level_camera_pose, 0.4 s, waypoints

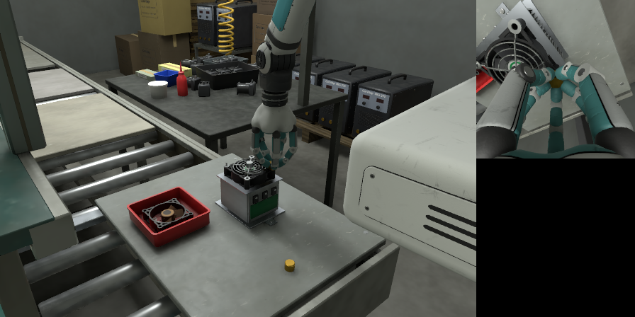R 81 423 838, 0 100 0, 62 0 -78, 15, tips 0 -15 147, 14 -6 146, 8 14 146, -8 13 147, -14 -5 146. Base. Camera 566, 0 44 90, 100 1 0
R520606459500600500562500422015t500500500i500500500m500500500r500500500l500500500 B500500500

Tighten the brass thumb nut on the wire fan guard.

R520606459500600500562500422025t500494499i506498499m504504500r497505500l494498500
